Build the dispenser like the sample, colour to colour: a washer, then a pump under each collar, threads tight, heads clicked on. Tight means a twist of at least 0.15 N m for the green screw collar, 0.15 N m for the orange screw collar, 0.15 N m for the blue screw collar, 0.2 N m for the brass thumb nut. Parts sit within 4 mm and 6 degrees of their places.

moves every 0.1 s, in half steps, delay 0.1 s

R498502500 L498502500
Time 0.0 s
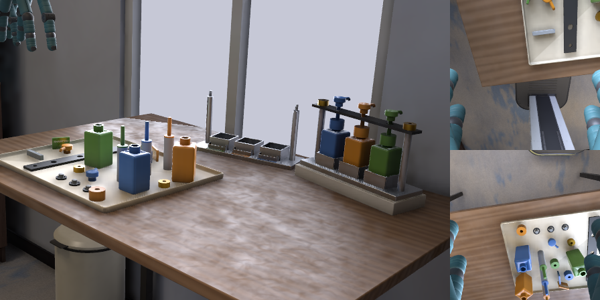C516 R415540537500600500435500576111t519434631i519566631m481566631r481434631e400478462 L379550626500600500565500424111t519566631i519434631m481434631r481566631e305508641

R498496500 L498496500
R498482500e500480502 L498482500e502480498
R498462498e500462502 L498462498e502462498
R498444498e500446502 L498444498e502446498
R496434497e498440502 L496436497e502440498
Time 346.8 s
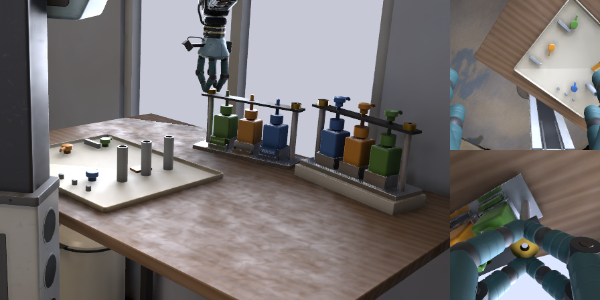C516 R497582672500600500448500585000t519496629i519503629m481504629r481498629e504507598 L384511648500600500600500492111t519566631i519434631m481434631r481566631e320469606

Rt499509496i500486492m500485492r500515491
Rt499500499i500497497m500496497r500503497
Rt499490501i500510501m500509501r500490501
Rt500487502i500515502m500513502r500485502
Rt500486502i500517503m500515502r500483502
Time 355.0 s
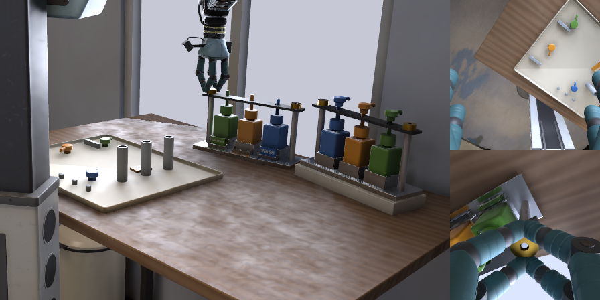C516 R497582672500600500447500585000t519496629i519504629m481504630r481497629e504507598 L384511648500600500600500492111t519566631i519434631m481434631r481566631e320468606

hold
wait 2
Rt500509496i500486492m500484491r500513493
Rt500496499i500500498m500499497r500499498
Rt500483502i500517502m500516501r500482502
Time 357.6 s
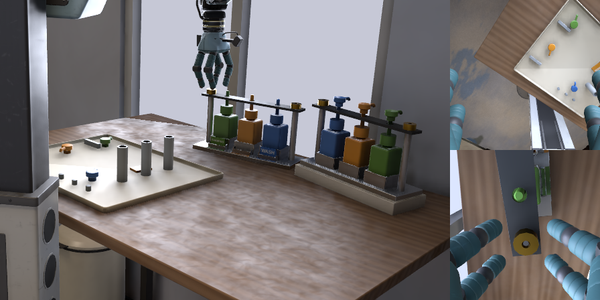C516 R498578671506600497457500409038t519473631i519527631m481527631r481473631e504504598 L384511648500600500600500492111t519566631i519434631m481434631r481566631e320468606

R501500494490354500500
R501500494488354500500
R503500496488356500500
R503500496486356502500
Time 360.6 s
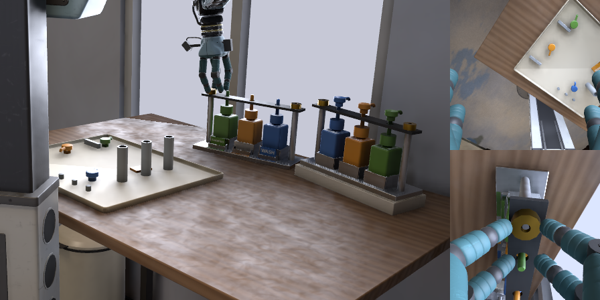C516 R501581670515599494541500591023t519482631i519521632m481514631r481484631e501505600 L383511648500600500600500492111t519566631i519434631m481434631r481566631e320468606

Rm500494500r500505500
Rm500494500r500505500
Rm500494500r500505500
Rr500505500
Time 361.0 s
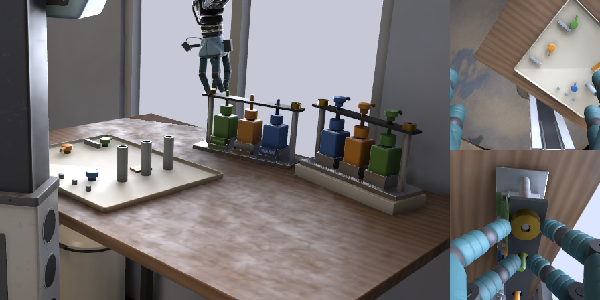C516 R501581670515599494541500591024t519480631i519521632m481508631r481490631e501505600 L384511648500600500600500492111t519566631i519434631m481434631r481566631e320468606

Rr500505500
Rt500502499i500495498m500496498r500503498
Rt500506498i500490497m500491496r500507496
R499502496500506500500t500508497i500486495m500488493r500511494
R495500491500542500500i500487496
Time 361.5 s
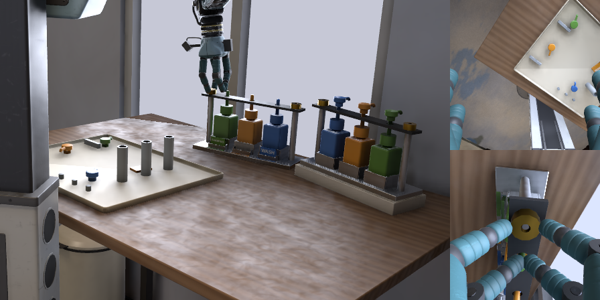C516 R501581670515599494542500591020t519482630i519519631m481504631r481493631e501505600 L384511648500600500600500492111t519566631i519434631m481434631r481566631e320468606

R492500487500584500500
R488500486500616500500m500489495
R484500485500632500500
R482500487500638500500
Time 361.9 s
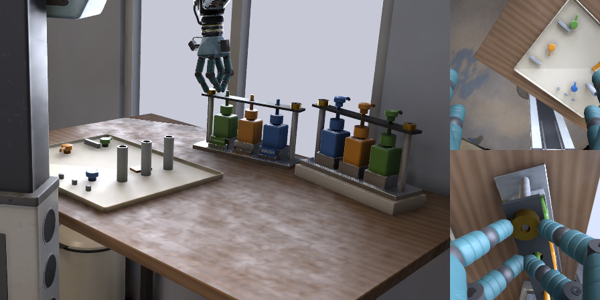C516 R499581668509599487581500558020t519482630i519519631m481504631r481493630e498506601 L383511648500600500600500492111t519566631i519434631m481434631r481566631e320468606

R481500489500638500500
R479500493500640500500
R478500497500638500500
R480500501500640500500
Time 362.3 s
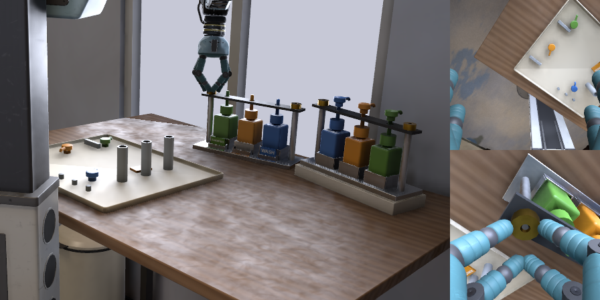C516 R496581668498599484599500486020t519482630i519519631m481504631r481493630e496507601 L384511648500600500600500492111t519566631i519434631m481434631r481566631e320468606

R481500503500640500500
R483500507500640500500
R484500510500640500500e526494488
R488500512500638500500
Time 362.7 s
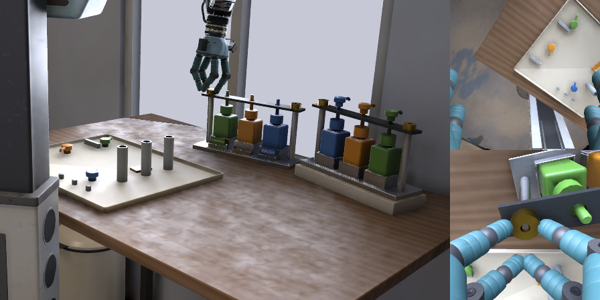C516 R493582669488599490562500421020t519483630i519519631m481504631r481493630e499508600 L384511648500600500600500492111t519566631i519434631m481434631r481566631e320468606

R492500513500640500500
R494500513500640500500
R498500516500640500500
R502500514500640500500
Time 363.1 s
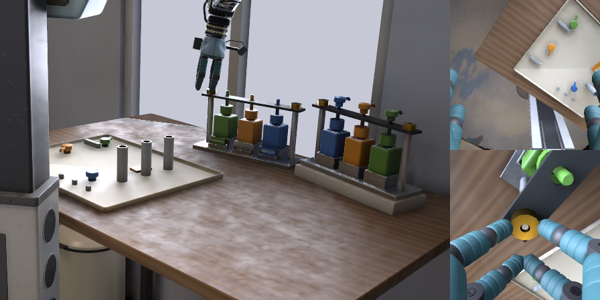C516 R493582672485599501491500400020t519482630i519518631m481504631r481493630e505507597 L384511648500600500600500492111t519566631i519434631m481434631r481566631e320468606

R504500515502640500500
R508500511502640500500
R511500510502632500500
R509500506500598500500
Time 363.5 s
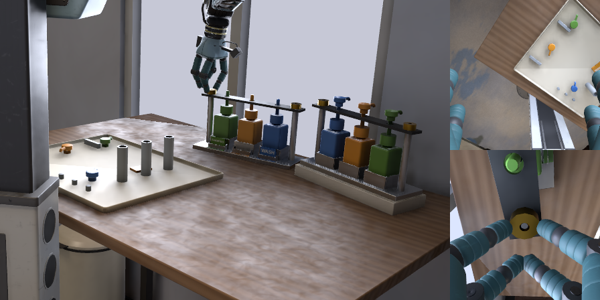C516 R494581675490599512425500434020t519482630i519518631m481504631r481493630e509506595 L383511648500600500600500492111t519566631i519434631m481434631r481566631e320468606

hold
R502500498500524500500
R501502496
hold
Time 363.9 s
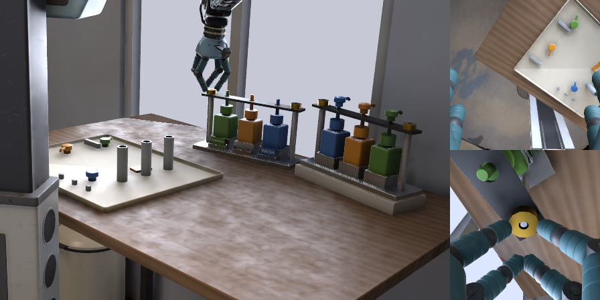C516 R494581676493599514411500454020t518481630i519518631m481504631r481493630e509505595 L383511648500600500600500492111t519566631i519434631m481434631r481566631e320468606

hold
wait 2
R501502496500504500500
R503502496500526500500
R507502497500550500500
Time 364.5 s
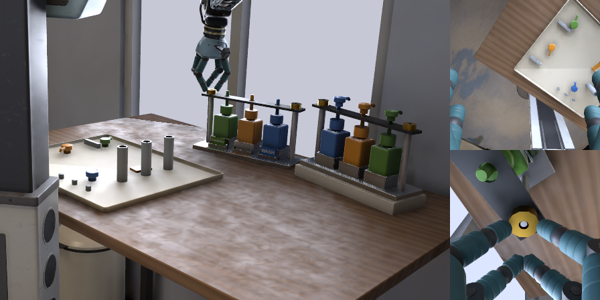C516 R495581676494599514410500457020t518481630i519518631m481504631r481493630e509505595 L383511648500600500600500492111t519566631i519434631m481434631r481566631e320468606

R511502496500570500500
R511504496500574500500
R509504493500556500500t500505499i499495498m500493496r500507497
R505504495500534500500i499494498
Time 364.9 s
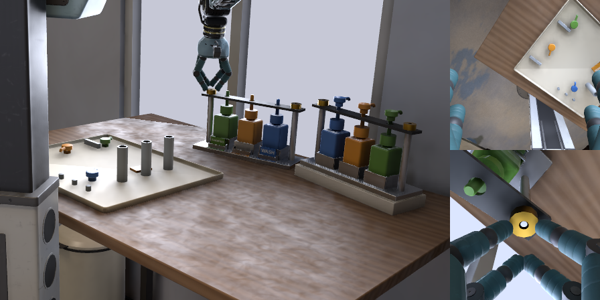C516 R496581676499599516400500492017t518483630i519517630m481504631r481493630e509504595 L383510648500600500600500492111t519566631i519434631m481434631r481566631e320468606

hold
R500506498
Ri499494498
Ri499494498
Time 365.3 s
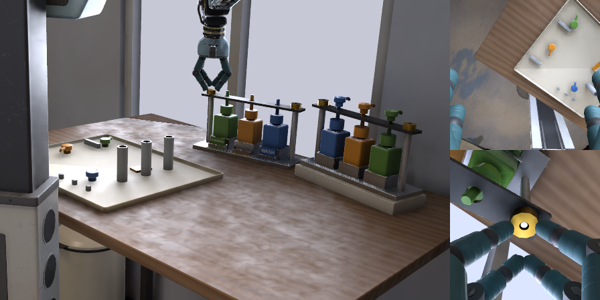C516 R497581676500599516400500499017t518483630i519517630m481505630r481493630e509504595 L383511648500600500600500492111t519566631i519434631m481434631r481566631e320468606

Ri498494498m500492497
Ri498494498
Ri498494498
R501506496500512500500t501504499i498494498
R505506497500536500500i498494498
R507506495500560500500i498494498e493492505
R509506493500574500500i498495498
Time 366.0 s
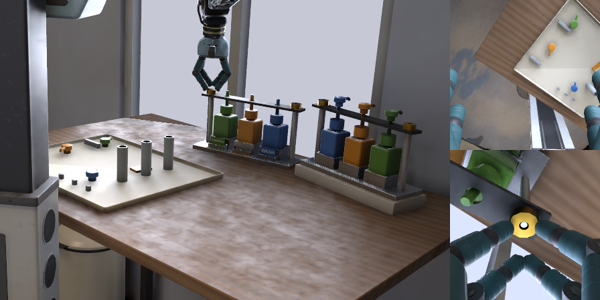C516 R497581676502599516400500509016t518483630i519516630m481505631r481493630e509504595 L383511648500600500600500492111t519566631i519434631m481434631r481566631e320468606

R509506493500568500500t501503499i498495499
hold
R503508494500522500500t500503500i500494499m500491496r500508497
R501508496t500504499i500493498m500490495r500509496
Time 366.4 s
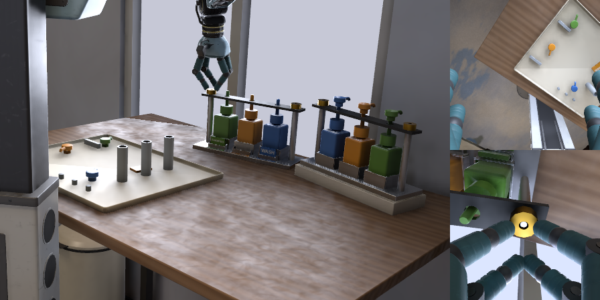C516 R498580676507599514408500540014t519484629i519514630m481505631r481493630e508503596 L383511648500600500600500492111t519566631i519434631m481434631r481566631e320469606

Rm500489494r500510495
hold
hold
R500508498500500500500
R501508496500504500500
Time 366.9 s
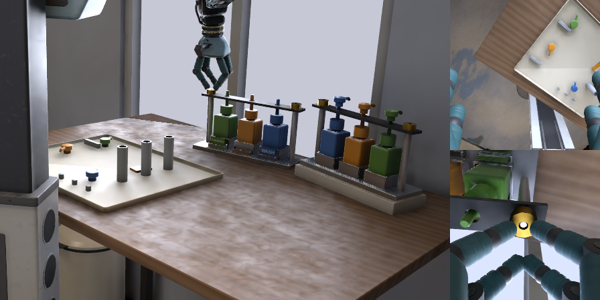C516 R498580676507599514409500542010t518486629i519512629m481504630r481493630e508503596 L383511648500600500600500492111t519566631i519434631m481434631r481566631e320469606

R505508495500524500500
R507508493500548500500
R509508491500568500500
R509508491500574500500
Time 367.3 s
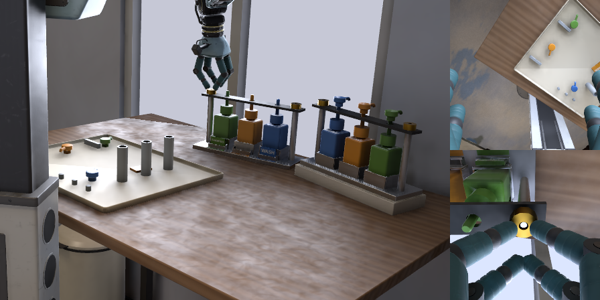C516 R499580675509599512419500559009t518486629i519512629m481504630r481493630e507503596 L383511648500600500600500492111t519566631i519434631m481434631r481566631e320469606

R507510491500558500500
hold
hold
hold
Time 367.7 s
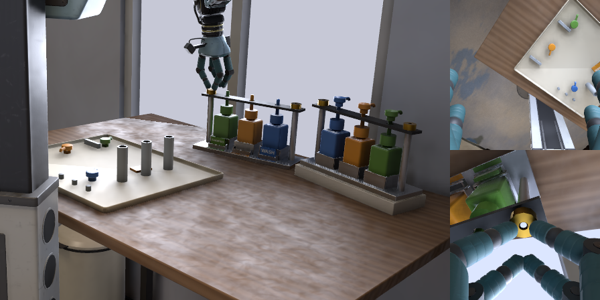C516 R500580674512599510436500577009t518486629i519512629m481504630r481493630e506503597 L383511648500600500600500492111t519566631i519434631m481434631r481566631e320469606

R501510496500502498500
hold
hold
hold
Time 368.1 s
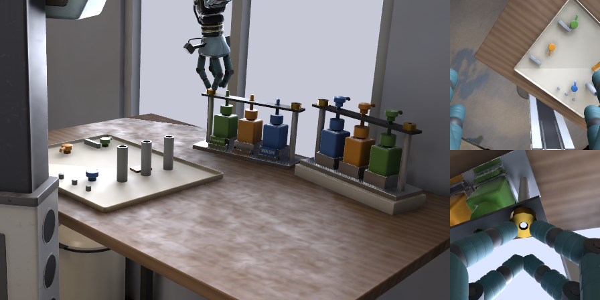C516 R500580674512599510437500578009t518486629i519512629m481504630r481493630e506503597 L383511648500600500600500492111t519566631i519434631m481434631r481566631e320469606

Rt501511496i500483492m500478487r500522488
R503510496500502500500t501517492i500474485m500469478r500531479
R503510494500514500500t501518491i500473484m500468477r500532478
R503510492500526500500t501519491i500472483m500468476r500532477
R503510492500536500500i500471482m500467475r500533476
R503510492500540500500t501520490i500470481m500467474r500533475e490522500
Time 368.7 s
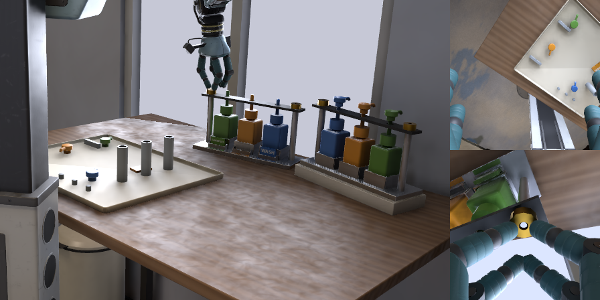C516 R500580674513599509443500582009t518487629i519512629m481503630r481494630e506503597 L383511648500600500600500492111t519566631i519434631m481434631r481566631e320469606

R505510493500532498500t501521489i500469480m500466472r500534474e490526500
Rm500465472r500535473e492524499
Rt501522488i500468478m500464470r500536472
Rt501523488i500467478r500537471
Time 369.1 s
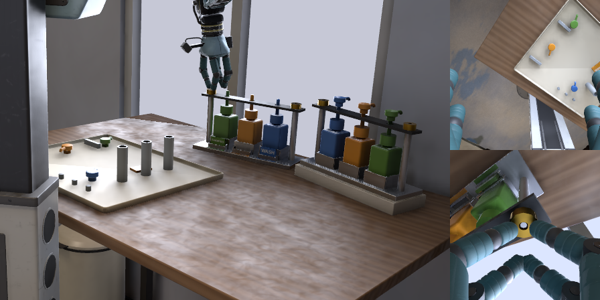C516 R500580674514599507456500590009t517486629i519512629m481503630r481494630e506506597 L383510648500600500600500492111t519566631i519434631m481434631r481566631e320468606

Rt501524487i500466476m500463468r500537469
hold
Rt501521489i500468479m500466472r500534473
Rt501509496i500484492m500486489r500515489
Rt501493502i500506501m500513500r500490500
Rt501487502i500515502m500523501r500480501
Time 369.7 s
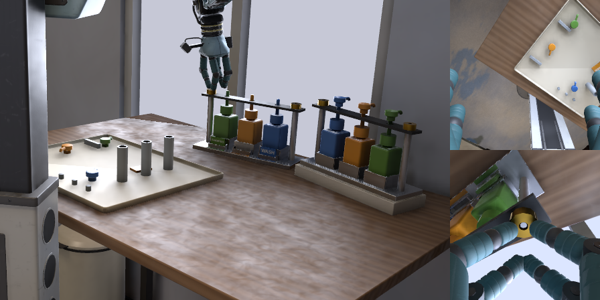C516 R500580674514599507457500590009t517486629i519512628m481505629r481493629e506506597 L383511648500600500600500492111t519566631i519434631m481434631r481566631e320468606

Rt501485503i500518503
Rt501483503i500516502
Rt501494501i500506501
Rt501500500i500501500
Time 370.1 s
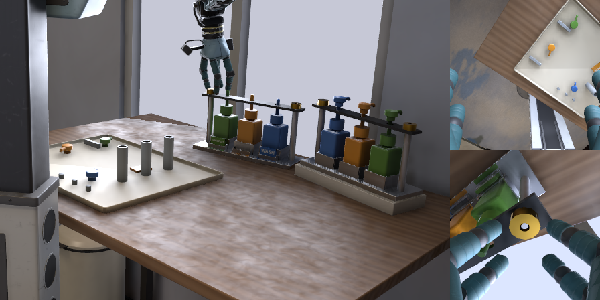C516 R501582674515599507457500591041t519470631i519528631m481525631r481475631e506507597 L384511648500600500600500492111t519566631i519434631m481434631r481566631e320468606

R489490490500496502500t500503500i500498500e502512498
R483476481498492502500e515518484
R466472458496478501500e533524471
R444484428494460499500
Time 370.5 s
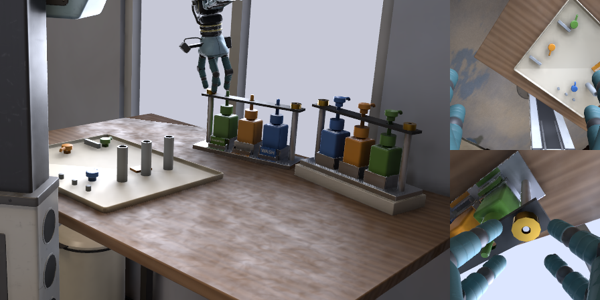C516 R499579671513599506454501589037t519473631i519527631m481526631r481474631e508509594 L383511648500600500600500492111t519566631i519434631m481434631r481566631e320468606

R421502400492444501500
R405516382490432500500
R399528373488428502500
R395534368486426502500
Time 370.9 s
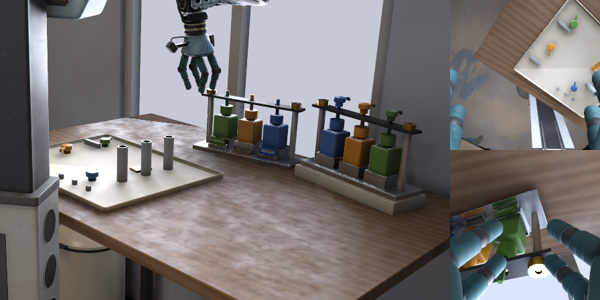C516 R486580655512599507428504569037t519473631i519527631m481526631r481474631e517511586 L384510648500600500600500492111t519566631i519434631m481434631r481566631e320468606

R395538370487426504500
R395540368487424504500
R395542370489424504500
R395544368489424504500
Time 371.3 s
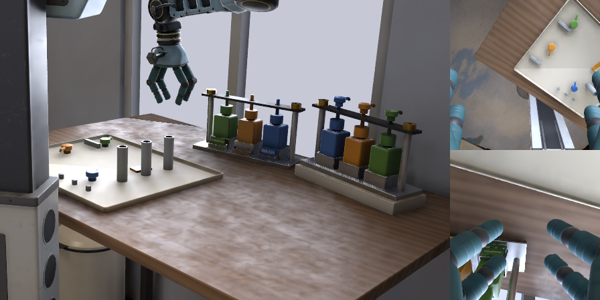C516 R469586635509600505406506534037t519473631i519527631m481526631r481474631e520514582 L383511648500600500600500492111t519566631i519434631m481434631r481566631e320468606

R397546370489426504500e488522502
R397546370489426504500e480524509
R397546372491426505500
R399548373491426507500
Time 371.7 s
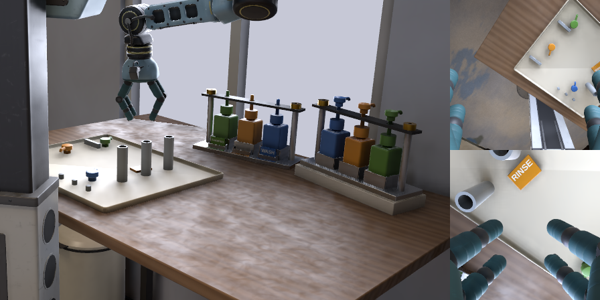C516 R453593615505600503400506494037t519473631i519527631m481526631r481474631e517518583 L383511648500600500600500492111t519566631i519434631m481434631r481566631e320468606

R398550375493426507500
R402554375493428507500
R412552389495436505500
R429550410497448504500e449536516
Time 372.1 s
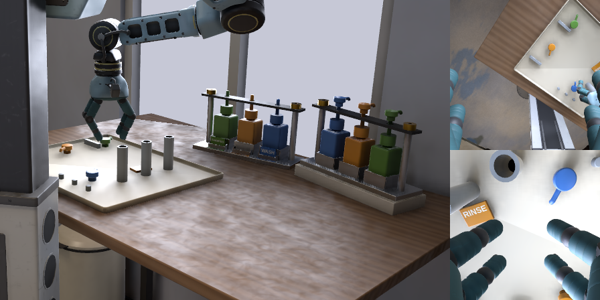C516 R438601596502600501410502456037t519473631i519527631m481526631r481474631e509526585 L383511648500600500600500492111t519566631i519434631m481434631r481566631e320468606

R451540438497464504500
hold
hold
hold
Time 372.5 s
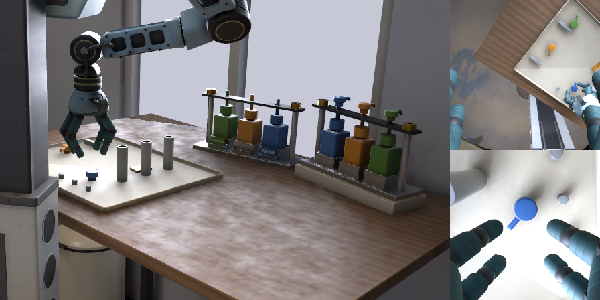C516 R431605588500600500418500442037t519473631i519527631m481526631r481474631e504529586 L383511648500600500600500492111t519566631i519434631m481434631r481566631e320468606

R501502496
hold
R500506498m500501500r500499500
R502520498
R505538497500498500500
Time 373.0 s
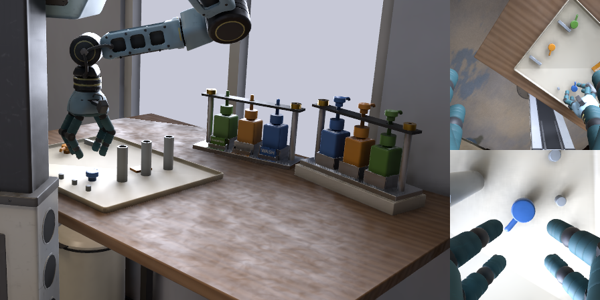C516 R431606588500600500418500442037t519473631i519527631m481527631r481473631e504529586 L383511648500600500600500492111t519566631i519434631m481434631r481566631e320468606

R505552497
R502556498
R500550498
R500538498
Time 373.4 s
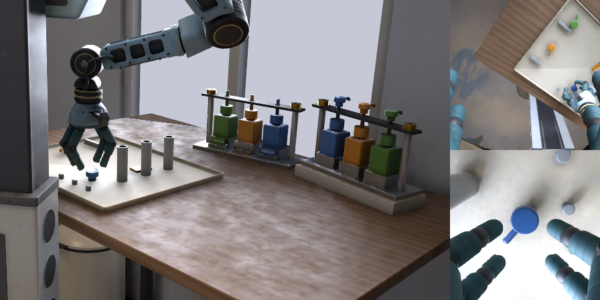C516 R432614588500600499419500441037t519473631i519527631m481527631r481473631e503532585 L383511648500600500600500492111t519566631i519434631m481434631r481566631e320468606

R500524498502500500500
hold
hold
hold
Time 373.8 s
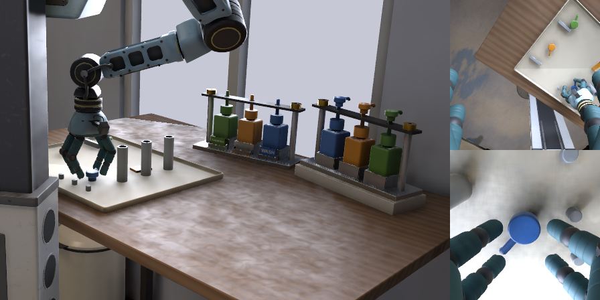C516 R432617588500600500419500441037t519473631i519527631m481527631r481473631e502533584 L383511648500600500600500492111t519566631i519434631m481434631r481566631e320468606

hold
Rt500506500i500495500m500495500r500504500
R500502500
Rt500506500i500495500m500495500r500504500
Rt500506500i500495500m500495500r500504500
